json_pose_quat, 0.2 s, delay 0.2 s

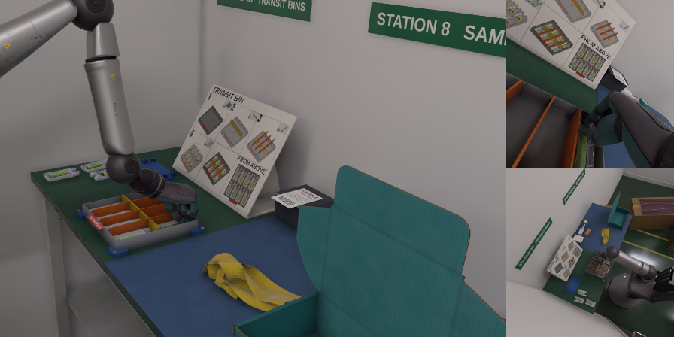R 559 -85 25, 23 1 -97, 96 -16 22, 0, tips 16 38 124, 17 50 125, 6 44 64, -10 42 57, -22 41 52. Base. Camera -36 -1140 651, 56 74 -37, 81 -59 5
{"arm": {"position": [0.559, -0.085, 0.025], "rotation": [0.069, 0.755, 0.645, 0.090], "gripper": 0.000, "thumb": [0.016, 0.038, 0.124], "index": [0.017, 0.050, 0.125], "middle": [0.006, 0.044, 0.064], "ring": [-0.010, 0.042, 0.057], "little": [-0.022, 0.041, 0.052]}, "base": [0.000, 0.000, 0.000]}

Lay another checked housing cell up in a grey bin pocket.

{"arm": {"position": [0.558, -0.085, 0.025], "rotation": [0.110, 0.749, 0.640, 0.136], "gripper": 0.001, "thumb": [0.016, 0.039, 0.124], "index": [0.017, 0.049, 0.124], "middle": [0.006, 0.045, 0.064], "ring": [-0.011, 0.042, 0.057], "little": [-0.021, 0.041, 0.053]}}
